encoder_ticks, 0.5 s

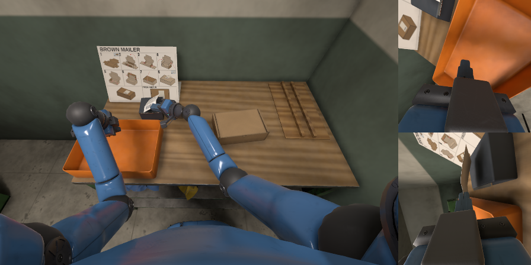R joints -25 28 72 49 -44 27, 666 185 960, 49 81 -32, 0 -37 -93, 0. L joints 17 16 119 7 -113 -90, 534 331 971, 39 0 -92, -90 -23 -38, 0. Torso joints 651. Base. Head -3 56. Camera 101 -4 1565, 56 -3 -83, -5 -100 0
1765,2371,2863,2607,1547,2351,0,2247,2230,3406,2131,760,1027,0,651,0,0,2048,2014,2686

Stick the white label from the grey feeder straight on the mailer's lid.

1797,2337,2929,2615,1498,2351,0,2245,2229,3408,2129,759,1028,0,651,0,0,2048,2014,2686
